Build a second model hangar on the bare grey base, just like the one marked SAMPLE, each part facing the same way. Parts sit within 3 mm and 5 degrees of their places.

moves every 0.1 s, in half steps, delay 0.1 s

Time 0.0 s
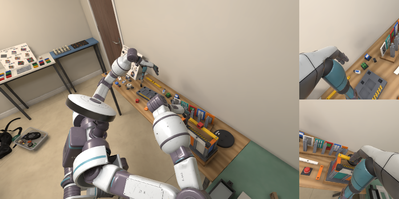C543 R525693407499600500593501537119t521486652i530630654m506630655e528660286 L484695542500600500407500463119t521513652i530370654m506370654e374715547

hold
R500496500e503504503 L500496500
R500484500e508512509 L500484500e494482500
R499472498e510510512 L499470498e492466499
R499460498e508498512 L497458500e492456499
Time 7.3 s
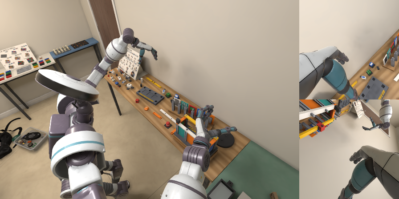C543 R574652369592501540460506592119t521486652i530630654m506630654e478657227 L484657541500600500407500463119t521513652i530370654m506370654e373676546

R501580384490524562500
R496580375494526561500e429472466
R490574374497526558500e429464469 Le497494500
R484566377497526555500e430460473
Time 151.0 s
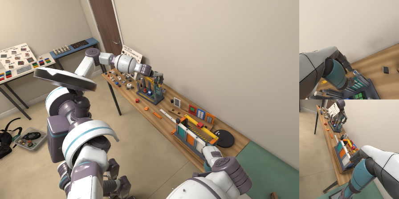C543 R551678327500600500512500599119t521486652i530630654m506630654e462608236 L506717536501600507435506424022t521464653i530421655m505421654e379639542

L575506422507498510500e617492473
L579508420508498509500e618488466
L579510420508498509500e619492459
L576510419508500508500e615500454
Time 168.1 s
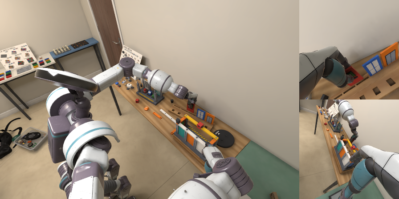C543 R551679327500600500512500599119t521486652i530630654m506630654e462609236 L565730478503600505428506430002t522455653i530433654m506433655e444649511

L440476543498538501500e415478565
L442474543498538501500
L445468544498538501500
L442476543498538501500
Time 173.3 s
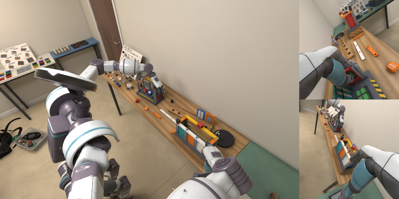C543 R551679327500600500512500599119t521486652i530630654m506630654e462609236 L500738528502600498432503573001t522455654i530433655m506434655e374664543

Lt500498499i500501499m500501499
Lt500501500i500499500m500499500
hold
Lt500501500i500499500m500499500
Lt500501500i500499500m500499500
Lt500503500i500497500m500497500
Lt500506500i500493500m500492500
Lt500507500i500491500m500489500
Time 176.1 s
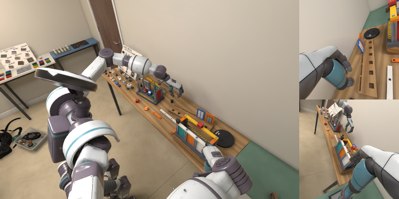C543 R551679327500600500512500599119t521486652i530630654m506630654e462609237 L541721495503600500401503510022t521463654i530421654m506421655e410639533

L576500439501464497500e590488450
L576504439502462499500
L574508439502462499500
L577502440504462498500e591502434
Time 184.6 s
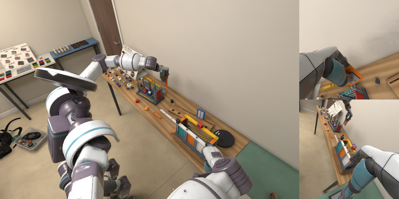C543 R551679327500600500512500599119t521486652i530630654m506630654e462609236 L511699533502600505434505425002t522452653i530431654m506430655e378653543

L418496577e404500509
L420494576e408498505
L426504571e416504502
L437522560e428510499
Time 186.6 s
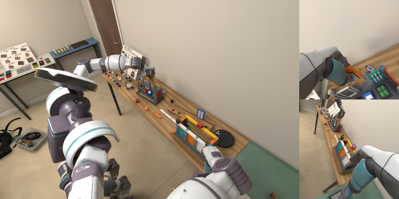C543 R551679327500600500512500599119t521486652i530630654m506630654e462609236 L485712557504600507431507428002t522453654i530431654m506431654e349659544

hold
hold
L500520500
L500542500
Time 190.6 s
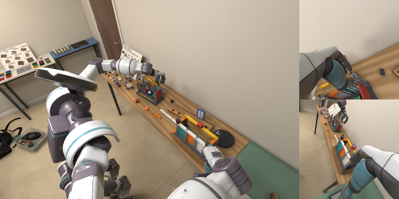C543 R551679327500600500512500599119t521486652i530630654m506630654e462609237 L509716535502600505431505428023t521464653i530421654m506421655e376661543

L578502423500498500500e599504477
L580500424500498500500e597502473
L581500425500496500500e597500468
L578500424e595504463
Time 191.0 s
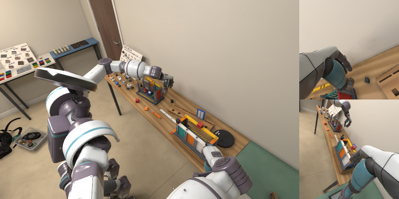C543 R551679327500600500512500599119t521486652i530630654m506630654e462609237 L528716517501600504433504426023t521464653i530421654m506421655e403662537

L578498424501498497500e593506457
L578500424e591502454
L578502423502498499500e591502449
L578500423500498500500e593504442
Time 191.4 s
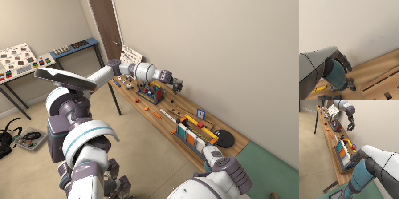C543 R551679327500600500512500599119t521486652i530630654m506630654e462609237 L544716500502600505434505425023t521464653i530421654m506421655e423662527

L578498424499498498500e587500440
L578500424501498497500e587500434
L578502424502498499500e584502428
L578498424501498497500e581498425
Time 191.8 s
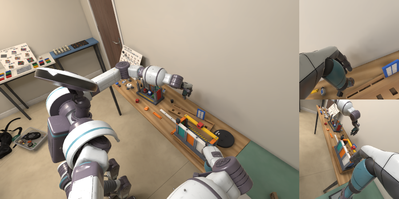C543 R551679327500600500512500599119t521486652i530630654m506630654e462609236 L561716484501600504436504424023t521464653i530421654m506421655e442662512

L578500424499498498500e577498421
L576504425499498498500e571502419
L568516436501498497500e562508423
L554536448e547518434
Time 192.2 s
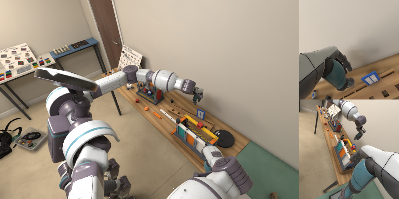C543 R551679327500600500512500599119t521486652i530630654m506630654e462609237 L576716470501600504437504423023t521464653i530421654m506421655e454662499

L535546470
L516550487
L502534499
hold
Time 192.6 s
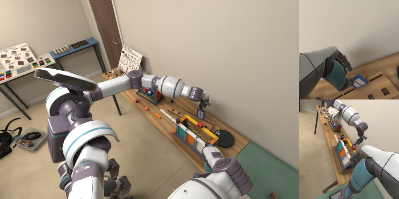C543 R551679327500600500512500599119t521486652i530630654m506630654e462609236 L584725462501600504437504422023t521464653i530421654m506421655e461667488

L499500503
L500502500
L500504500
L500518500
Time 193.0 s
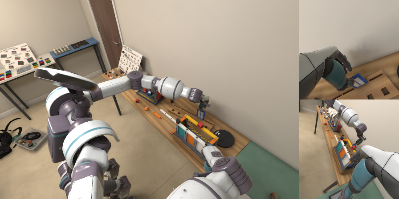C543 R551679327500600500512500599119t521486652i530630654m506630654e462609236 L584727462502600505437505422023t521464653i530421654m506421655e461668489

L500536500
L500546500
L500546500500498500500e503518492
L500546500e503516492
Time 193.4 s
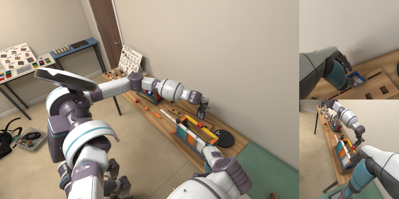C543 R551679327500600500512500599119t521486652i530630654m506630654e462609236 L584734462502600504437505422023t521464653i530421654m506421655e461672488

L500540500500500500500
L498524501
hold
hold
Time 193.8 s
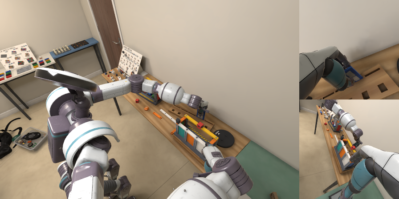C543 R551679327500600500512500599119t521486652i530630654m506630654e462609236 L584741462502600504438505422023t521464653i530421654m506421655e461675487

L500500500
Lt500499500m500502500
Lt500495500i500504500m500505500
Lm500505500
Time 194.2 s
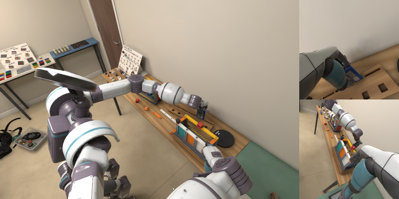C543 R551679327500600500512500599119t521486652i530630654m506630654e462609236 L584741462502600504438505422021t521463653i530421654m506422655e461675487

Lt500496500i500504500m500505500
Lt500496500i500504500m500505500
Lt500496500i500504500m500505500
Lt500496500i500504500m500505500
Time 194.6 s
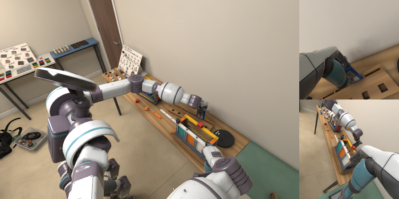C543 R551679327500600500512500599119t521486652i530630654m506630654e462609236 L584741462502600504438505422008t522457653i530427654m506429655e461675487

Lt500496500i500504500m500505500
Lt500501500i500504500m500501500
Li500505500
Li500505500
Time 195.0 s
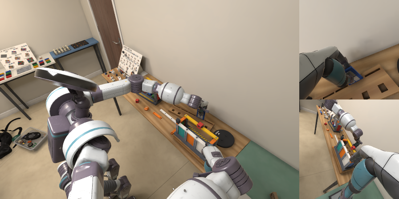C543 R551679327500600500512500599119t521486652i530630654m506630654e462609236 L584741462502600504438505422005t522457653i530432655m506431655e461675487

Lt500496499i500500499m500502499
Lt500491498i499501499m500504499
Lt501488497i499503498m500504498
L500496500i500505498
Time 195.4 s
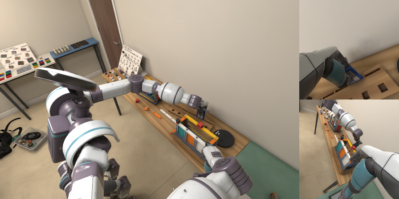C543 R551679327500600500512500599119t521486652i530630654m506630654e462609236 L584741462502600504438505422003t521455653i530432654m506432655e461675487

L497474503m501505498
L491450508500496500500i500505498
L468442527500488500500e482470534
L443450549500480500500m500504498e469472553
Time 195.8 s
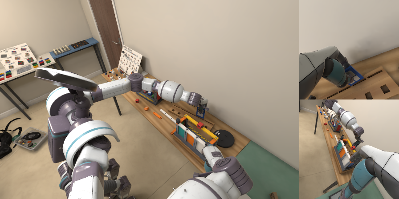C543 R551679327500600500512500599119t521486652i530630654m506630654e462609236 L583734463502600505439505421002t522454653i530432654m506433655e460673489

L428460564500476500500e458480564
L423468568498474501500e452486565
L421470569499472503500e451488558
L421470569501472502500e453488553
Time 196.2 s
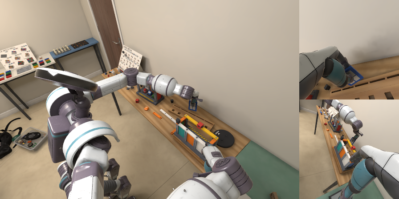C543 R551679328500600500512500599119t521486652i530630654m506630654e462609236 L565725479503600505457505410002t522454653i530432654m506433655e449668505

L420470567501472502500e451488552
L420470567499472503500e450488550
L421470569499472503500e449488548
L421472569500472504500e447488545
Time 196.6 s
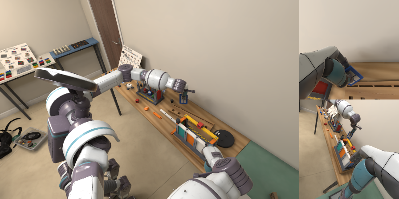C543 R551679327500600500512500599119t521486652i530630654m506630654e462609236 L550719491502600505473505404002t522454653i530432654m506433655e440666513

L421470569502472504500e447482543
L421466569501472502500e445452544
L418470568499472503500e444422542
L421468569499472503500e445404535
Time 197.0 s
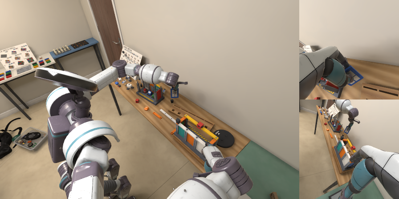C543 R551679327500600500512500599119t521486652i530630654m506630654e462609236 L531712507501600505496505400002t522455653i530432654m506433654e425656526

L421468569499472503500e445398528
L419470570499474503500e442398523
L419470570499472503500e443410518
L421466569501472502500e439416516
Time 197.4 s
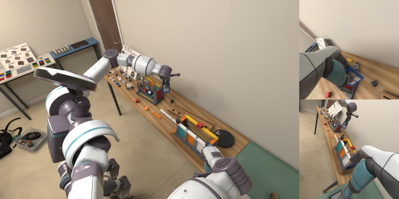C543 R551679327500600500512500599119t521486652i530630654m506630654e462608236 L515705522500600506515505401002t522455653i530432654m506433654e412636531

Re498500501 L418470568499472503500e438436514
L421464569500472500500e438442512
L419470570499472503500e439448509
L421468569499472503500e438466512
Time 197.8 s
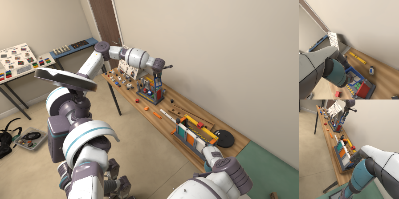C543 R551679327500600500512500599119t521486652i530630654m506630654e462609237 L497699537499600505535505406002t522455653i530432654m506433654e398623534

L421466569501472502500e435484515
L421470569501472502500e435478511
L421470569500474500500e443466503
L423468569500474500500e441474504
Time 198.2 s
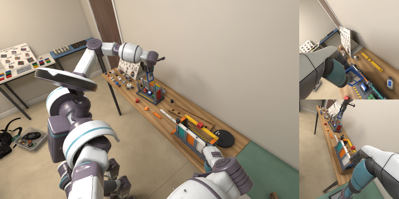C543 R551679328500600500512500599119t521486652i530630654m506630654e462609237 L480692551499600505553505415002t522455653i530432654m506433654e384618537

L420472567501472502500e442492508
L422480567501472502500t499491497e445502509
L428504564501474502500e452512510
L437532556501478502500e459524511
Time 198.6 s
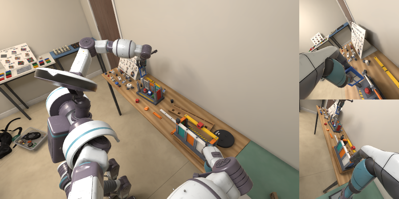C543 R551679327500600500512500599119t521486652i530630654m506630654e462609237 L464689565498600504569505428002t521455653i530432654m506433654e371618539

L454560540501484502500e476528510
L474576525500490500500e493532509
L491574510
L496562502
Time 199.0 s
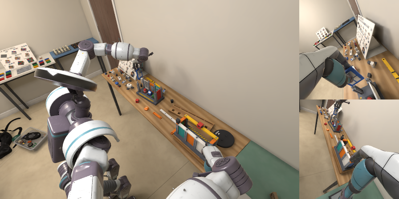C543 R551679327500600500512500599119t521486652i530630654m506630654e462609237 L457703572497600504575505434002t521455653i530432654m506433654e369625541

L499534498
hold
hold
hold
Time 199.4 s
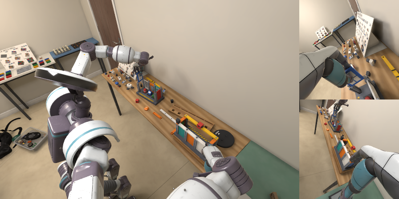C543 R551679327500600500512500599119t521486652i530630654m506630654e462608237 L457708571497600504575505433002t521455653i530432654m506433654e369627541

L500500500501504502500
L499502498501508502500
L499502498500510500500
L497500499500510500500
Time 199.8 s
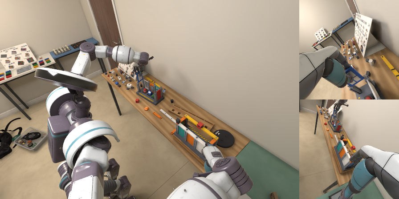C543 R551679327500600500512500599119t521486652i530630654m506630654e462608237 L457708571496600505572506431002t521455653i530432654m506433654e369627541

L499500498
L499504498
L502512499
L500518500
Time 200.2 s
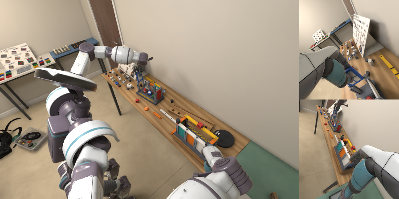C543 R551679327500600500512500599119t521486652i530630654m506630654e462609237 L456708571497600505569506428002t521455653i530432654m506433654e367627541

L500512500
hold
L500498500
Le504494498
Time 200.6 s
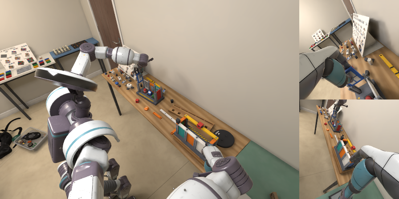C543 R551679327500600500512500599119t521486652i530630654m506630654e462609237 L456711571497600505569506428002t521455653i530432654m506433654e368628542

hold
hold
L500520500498500501500
L501542502
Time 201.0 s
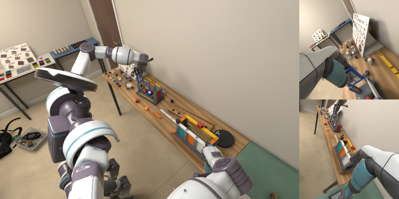C543 R551679327500600500512500599119t521486652i530630654m506630654e462609237 L457712571496600504569506428002t521455653i530432654m506433654e368628541

L501554502499500503500
L503552501e514518503
L501552502498500501500e516516502
L501552502e514520503
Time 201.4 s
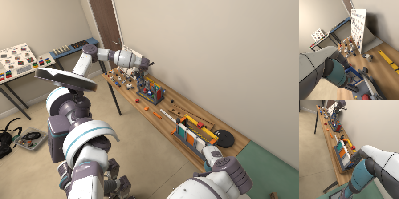C543 R551679327500600500512500599119t521486652i530630654m506630654e462608237 L457723571495600503569506428002t521455653i530432654m506433654e371632542

L500554500e514522503
L501548502500500500500
L500542500
L500532500
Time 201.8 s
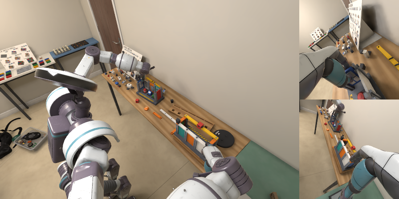C543 R551679327500600500512500599119t521486652i530630654m506630654e462609237 L457734572494600503569506428002t521455653i530432654m506433654e374637543

L500518500500500500500
hold
hold
hold
Lt500493498i500503499m500503499
